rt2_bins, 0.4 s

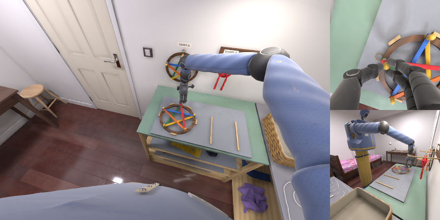R 878 79 105, 1 1 -100, -93 -36 -1, 6, tips 0 -15 176, 15 14 178, -15 12 178. Base. Camera 133 19 887, 60 17 -78, 27 -96 0

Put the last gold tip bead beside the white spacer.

0 131 132 123 127 130 128 255 128 128 128 128 128 128 128 128 128 128 128 128
